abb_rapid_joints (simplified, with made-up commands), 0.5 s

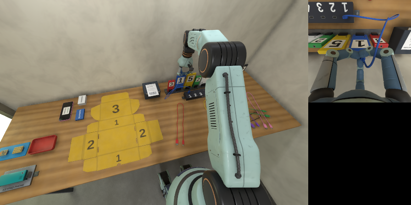R joints 14 48 57 2 67 -74, 619 -155 947, 0 0 -100, 51 86 0, 2, tips 0 -6 130, 9 0 130, -10 8 131. Torso joints 270. Base. Camera 42 193 1509, 56 -14 -81, -24 -97 0
MoveAbsJ [13.9,47.8,56.7,2.1,67.4,-73.9], v10, fine, tool0;
g_MoveTo 2.4;
Set_thumb [0.0,-6.3,130.3];
Set_index [8.9,-0.3,129.6];
Set_middle [-9.6,7.8,131.5];
Set_torso [270.0];
Set_base [0.0,0.0,0.0];

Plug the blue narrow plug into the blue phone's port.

MoveAbsJ [13.7,48.7,57.1,2.2,66.3,-73.8], v30, fine, tool0;
g_MoveTo 13.6;
Set_thumb [0.0,10.2,116.5];
Set_index [-15.1,-8.7,108.2];
Set_middle [15.1,-8.5,106.1];
